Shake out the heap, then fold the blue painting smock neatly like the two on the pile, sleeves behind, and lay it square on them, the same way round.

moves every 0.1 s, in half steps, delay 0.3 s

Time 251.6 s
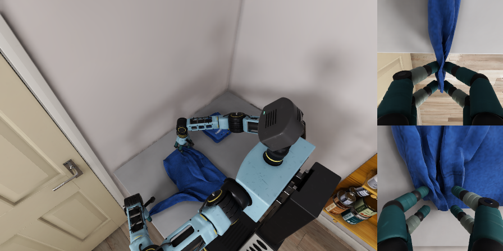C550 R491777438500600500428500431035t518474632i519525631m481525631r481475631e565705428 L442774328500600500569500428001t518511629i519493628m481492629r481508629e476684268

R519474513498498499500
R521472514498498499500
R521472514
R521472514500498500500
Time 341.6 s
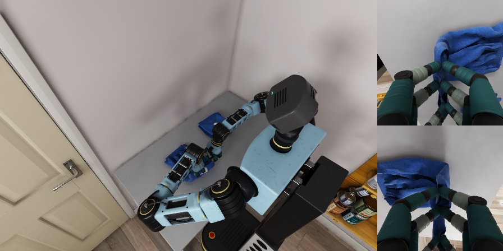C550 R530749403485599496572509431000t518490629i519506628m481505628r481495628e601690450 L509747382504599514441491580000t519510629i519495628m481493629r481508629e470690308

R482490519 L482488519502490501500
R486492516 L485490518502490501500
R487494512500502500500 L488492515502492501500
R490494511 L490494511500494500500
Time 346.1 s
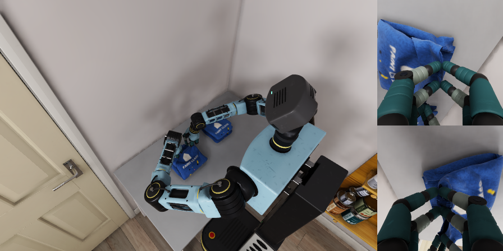C550 R500757434477597508558520421000t518490629i519505628m481505628r481495628e586689444 L477755414491597524413481546000t519510629i519495628m481493629r481507629e473693324

R489524513503504503500 L487526512503490503500
R490524511 L489526513503492503500
R490522511501504503500 L490526511503492503500
R490524511501504503500 L488526510501492503500
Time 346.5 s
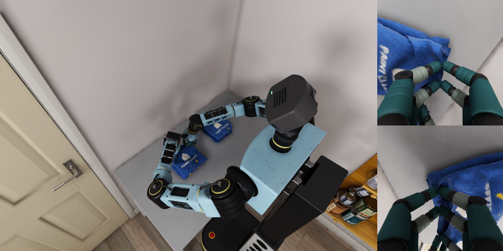C550 R497762437476597510556522420000t518490629i519505628m481505628r481495628e584690442 L474760417488596525411478540000t519510629i519495628m481493629r481507629e475694328

R490524511501504503500 L490526509502492501500
R492524510504504501500 L490524509502492501500
R493522508 L493524508504492501500
R494520504 L493522508503492503500
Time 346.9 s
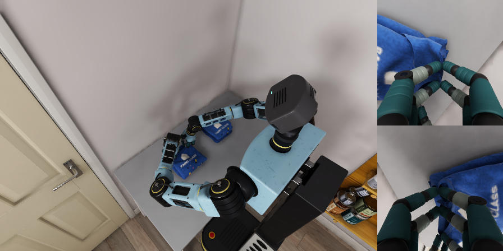C550 R494766439475596511554523419000t518490629i519505628m481505628r481495628e582692440 L472765419485596525410477536000t519510629i519495628m481493629r481507629e477696330

R496518505501502503500 L494520506501492503500
R497518503501502503500 L496518505501494503500
R499516504 L499516504502494501500
R499514502502502501500 L497514501
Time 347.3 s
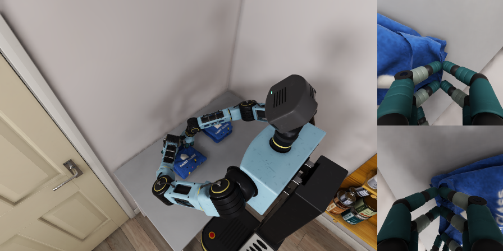C550 R493770440476596513553524419000t518490629i519505628m481505628r481495628e580693437 L470769421484595526408476531000t519510629i519495628m481493629r481507629e479697332

R499510502 L499512502502496501500
R500508500502502501500 L500510500
R500506500 L502508501
R503504499 L503504499499498502500
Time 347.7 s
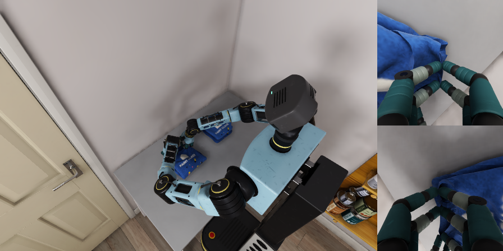C550 R492773441475596514551525418000t518490629i519505628m481505628r481495628e579694436 L469772422483595526407475528000t519510629i519495628m481493629r481507629e481698334

R503502499
L501500498
hold
hold
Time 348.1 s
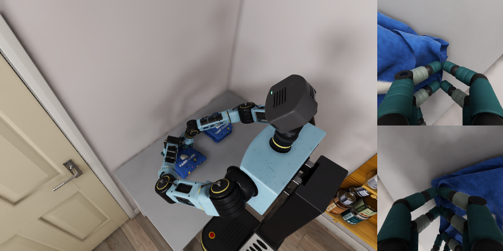C550 R492774441475596514551526418000t518490629i519505628m481505628r481495628e578694434 L469774422482595526407475527000t519510629i519495628m481493629r481507629e482699334

hold
R502500501
hold
R499502502 L500500500502500501500
R499502504 L498502499
R497502508 L497504501502502501500
R495502507 L497504501
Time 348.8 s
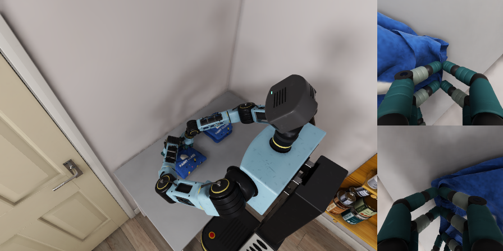C550 R492774442475596514551526418000t518490629i519505628m481505628r481495628e578695434 L469774422481595526407474527000t519510629i519495628m481493629r481507629e482699335

R495504507499498502500 L499504502500502500500
R495504507 L497504501500502500500
R497504508 L497504501
R497504508 L497504501501504498500
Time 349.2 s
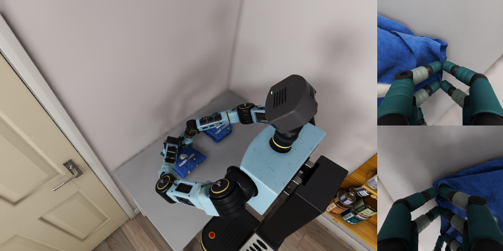C550 R491775443475596514551526418000t518490629i519505628m481505628r481495628e577695433 L468775422481595526407474528000t519510629i519495628m481493629r481507629e482699335

R495504507
R496504505 L500502500
R497502503 L500502500
L500502500
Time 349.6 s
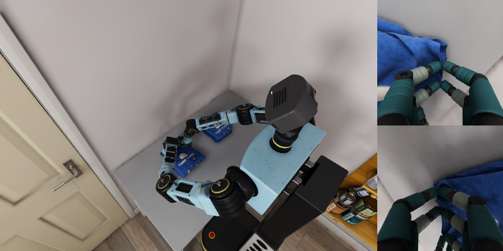C550 R490776444474596514551526418000t518490629i519505628m481505628r481495628e576695432 L467776423482595527408475529000t519510629i519495628m481493629r481507629e482699335

R501500503500498500500
hold
hold
hold
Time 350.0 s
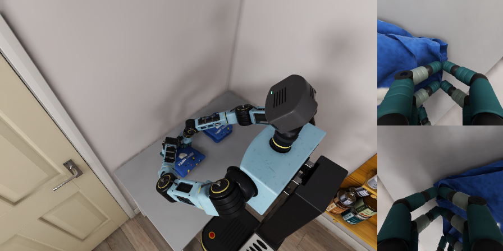C550 R489777445474596514551526418000t518490629i519505628m481505628r481495628e574695431 L467777423483595527408475530000t519510629i519495628m481493629r481507629e483699336

hold
hold
hold
R505496498
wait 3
R502498501t501516492i500477487m500478487r500522487 L501496498i500524485m500524485r500475484
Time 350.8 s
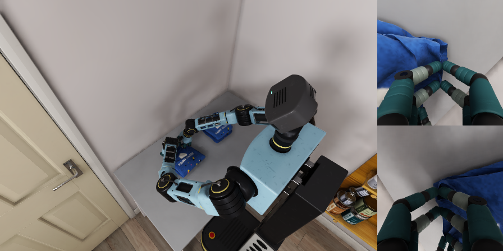C550 R489777445474596513552526419000t518490629i519505628m481505628r481495628e574695431 L467777423483595527408475530000t519510629i519495628m481493629r481507629e483699336

R501496503t501515493i500479488m500480488r500520488 L498496499t500485493i500522487m500523487r500476486
R499496504t501511495i500485492m500486492r500514492 L496496501t500489496i500516492m500517492r500482491
R498498506t501502499i500499499m500499499r500501499 L493500502t500499500i500501499m500503499r500497498
R497500508t501495502i500509503m500509503r500491503 L491502501t500505502i500491502m500493502r500507502
R497502509t501491502i500513503m500512503r500488503 L490502503t500509502i500487502m500489502r500511502
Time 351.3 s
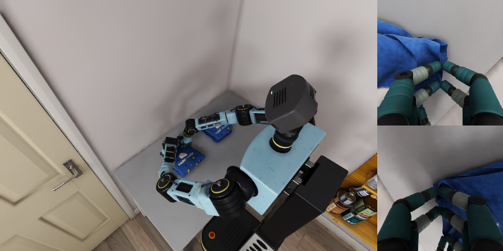C550 R489777445474596513552526419000t518490629i519505628m481505628r481495628e574695431 L467776423483595527408475530000t519510629i519495628m481493629r481508629e483699336

R497502509t500491502i500514503 L490502503t500509502i500486502m500487502r500512502
R497500509t500494500m500509501r500491501 L490502503t500506501i500491501m500491501r500508501
R497498508t500497500i500505500 L490500503r500504500
R495496507t500497500i500503500m500505500r500495500 L490498503t500503500i500497500m500497500r500503500
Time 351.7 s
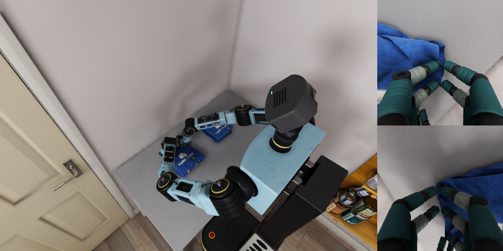C550 R488777447474596513552525419009t519486631i519511630m481511630r481489630e573694430 L465777423483595527408475530009t519514631i519488630m481488630r481512630e483699337

R497496508m500503500 L491494501
R498494506t500495500i500506500m500506500r500494500 L494492500t500505500i500495500m500495500r500505500
R501492503i500505500 L496492499t500505500
R502490501 L498490499
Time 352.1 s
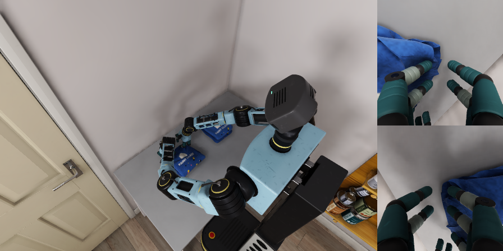C550 R487777448474596513552525419024t519480631i519520631m481520631r481480631e571694428 L463777424483595527408475530024t519520631i519480631m481479631r481520631e484698338

R504486499 L503486499
R505480498t500499500 L503480497
R506474496 L505476498
R505470498 L503472497
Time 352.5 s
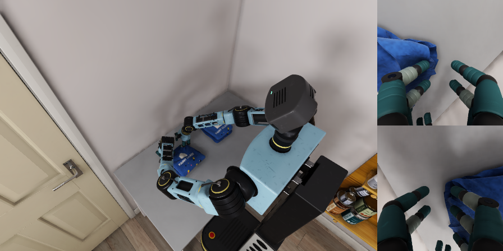C550 R486776449474596513552526419033t519475631i519525631m481525631r481475631e570693428 L462776424483595527408475530034t519525631i519475631m481475631r481525631e483698338

R506468496 L503470497
R505468498 L504468495
R506468496 L506468496
R505470498 L506468496e487486495
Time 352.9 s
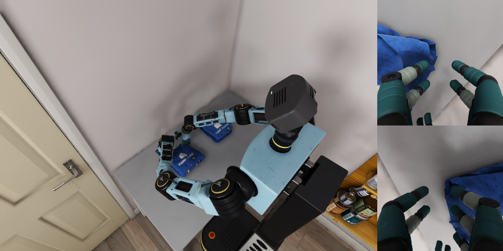C550 R487773449474596514552526419035t519474631i519525631m481526631r481474631e572692431 L462773424483595527408475530035t519526631i519475631m481475631r481525631e482697337

R506472496 L503472497
R505474498 L503474497
R505480498e499488510 L503482499
R503486499 L503486499
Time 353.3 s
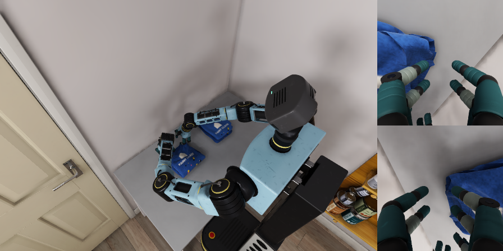C550 R487767449474596514552526419035t519474631i519525631m481526631r481474631e575691434 L463768424483595527408475529035t519526631i519475631m481475631r481525631e479696335

hold
hold
hold
hold
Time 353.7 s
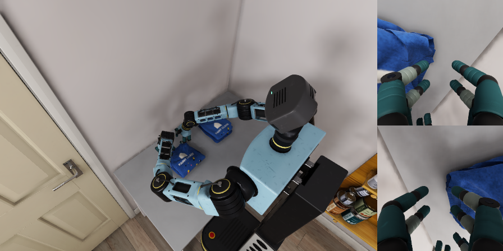C550 R488764448474596514552526419035t519474631i519525631m481526631r481474631e576689436 L463764424483595527408475530035t519526631i519475631m481475631r481525631e478694334

R503498497 L503498497
R503498492 L503498492 B501499500
R502498488 L502498488 B503497500
R504498484 L501500485 B505495500
R502500482 L502500482 B506494500
R504500478 L502500477 B508492500
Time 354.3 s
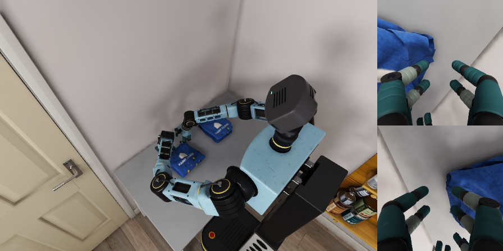C550 R487764448474596514552526419035t519474631i519525631m481526631r481474631e575689437 L463764423483595527408475530035t519526631i519475631m481475631r481525631e478694334

R504498472 L504498472 B509491501
R503498467 L501498467 B509490501
R505498463 L502498465500502500500 B510490500
R503498461 L503498461 B511489500
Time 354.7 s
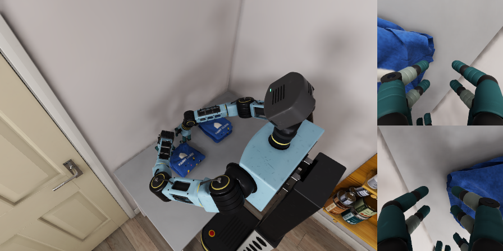C550 R487764449474596514552526419035t519474631i519525631m481526631r481474631e576690440 L463764424483595527408475530035t519526631i519475631m481475631r481525631e477694335

R503498461500502500500 L503500461 B511489501
R502500460 L503500461 B511489501
R502498458 L502498460 B512489500
R504498459 L502498460 B511489500
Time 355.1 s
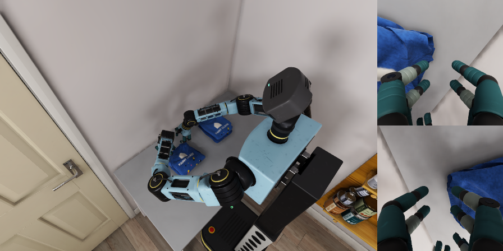C550 R488764449474596514552526419035t519474631i519525631m481526631r481474631e576690446 L463764424483595527408475530035t519526631i519475631m481475631r481525631e475694335

R503500463 L502500465 B510490500
R504500465 L503500467 B509491501
R503498469 L503498469 B509492501
R503498474 L502498471 B507493500
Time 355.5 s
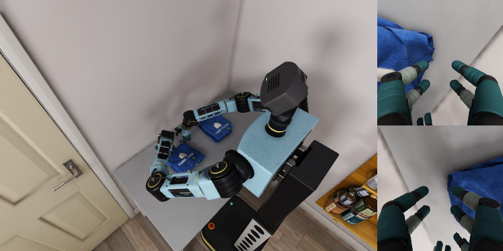C550 R487764449474596514552526418035t519474631i519525631m481526631r481474631e575691452 L463764424483595527408475530035t519526631i519475631m481475631r481525631e473694335

R501498479 L502498477 B506494500
R502498482 L502500482 B504495500
R503498486 L502498488 B503497500
L503498492
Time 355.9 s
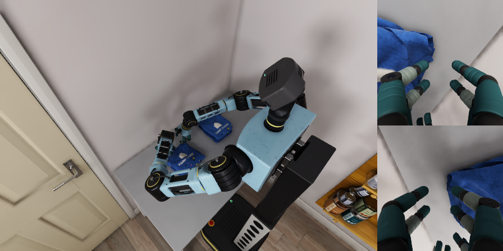C550 R487764449474596514552526418035t519474631i519525631m481526631r481474631e575692456 L463764424483595527408475530035t519526631i519475631m481475631r481525631e472693335

hold
hold
hold
hold
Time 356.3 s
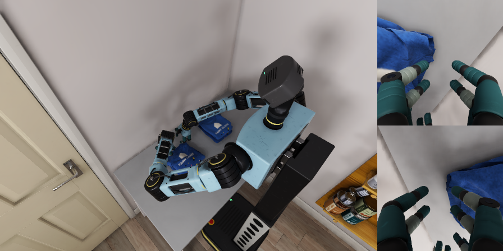C550 R488764449474596514552526418035t519474631i519525631m481526631r481474631e575692457 L463764424483595527408475530035t519526631i519475631m481475631r481525631e472693334

hold
hold
Re499504502 Le499504502
R503496499e501510504 L503496499e497510501
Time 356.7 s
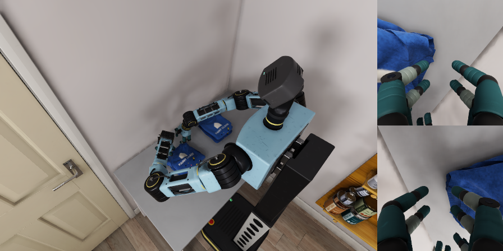C550 R487764448474596514552526418035t519474631i519525631m481526631r481474631e574692457 L463764424483595527408475530035t519526631i519475631m481475631r481525631e472693334

Re499516508 Le494516498
Re500520511 Le494522498
Re500524513 Le492528497
Re500528513 Le492530497
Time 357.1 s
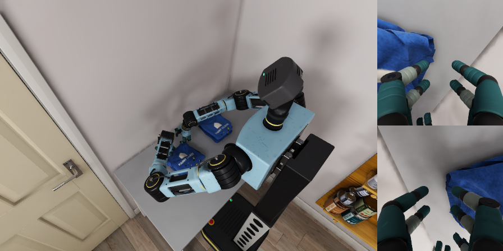C550 R487764448474596514552526418035t519474631i519525631m481526631r481474631e575693457 L463764423483595527408475530035t519526631i519475631m481475631r481525631e472693334

Re500532513 Le492532499
Re500532513 Le492534499
Re500532511 Le492534499
Re499530510 Le494532500
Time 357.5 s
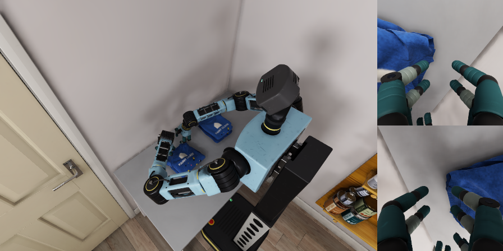C550 R488764448474596514552526418035t519474631i519525631m481526631r481474631e575696459 L463763424483595527408475530035t519526631i519475631m481475631r481525631e471698333

R504500501e497528508 L503500499e493530502
Re498524506 Le495526502
hold
R503500499e497510501 Le499514504
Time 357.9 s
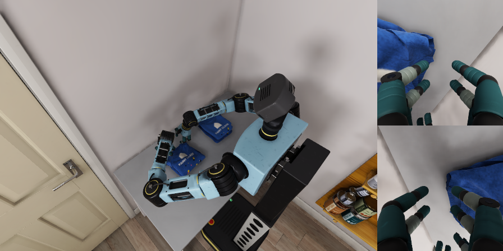C550 R487764448474596514552526418035t519474631i519525631m481526631r481474631e575702462 L463763424483595527408475530035t519526631i519475631m481475631r481525631e469703332

R503500499
hold
hold
L502500501
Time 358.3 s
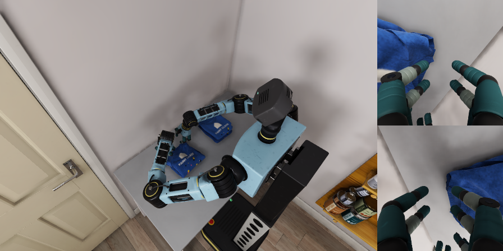C550 R488764448474596514552526418035t519474631i519525631m481526631r481474631e575705463 L463764423483595527408475530035t519526631i519475631m481475631r481525631e469706332

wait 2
R504500499500502500500t500496500i500504500m500504500r500496500 L503500499500498500500t500503500i500497500m500497500r500503500
R504500499498504499500t500491500i500509500m500509500r500491500 Lt500509500i500491500m500491500r500509500
R505500498498508499500 L505500498499494497500
R505502498496510501500 L505500498499492496500
R508502496494516500500 L506502496498488493500
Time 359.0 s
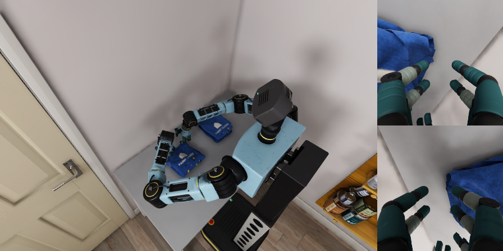C550 R488764448474596514552526418036t519474631i519526631m481526631r481474631e575705463 L463764424483595527408475530036t519526631i519474631m481474631r481526631e469707332

R510504497492520499500 L505502493498484493500
R510504495490526499500 L505504491499478491500
R510504495490530499500 L506506489497476490500
R513506494488534498500 L508506490498474489500
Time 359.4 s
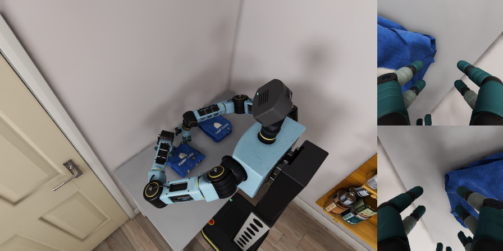C550 R488764448475596513547524415052t519466631i519534631m481534631r481466631e575706463 L463764423484595526406477526052t519535631i519466631m481466631r481533631e469707332

R513506494486536497500 L508506490496472488500
R513508492486538497500 L506506489497470486500
R513506494486538497500 L507506487497470486500
R515506495487538495500 L508506488497470486500
